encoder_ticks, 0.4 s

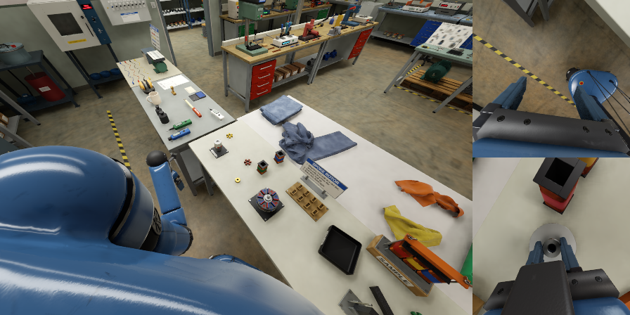R joints 78 26 58 0 -57 0, 208 -803 23, 9 -44 -89, -98 -21 0, 35. L joints 47 5 111 1 -112 129, 342 495 131, 5 4 -100, -7 -100 -5, 94. Torso joints 793. Base. Camera 100 30 862, 57 25 -78, 40 -92 0
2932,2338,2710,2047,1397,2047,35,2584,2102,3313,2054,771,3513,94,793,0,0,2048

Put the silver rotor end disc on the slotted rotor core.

2932,2316,2849,2052,1275,2047,25,2586,2102,3312,2054,772,3512,94,793,0,0,2048
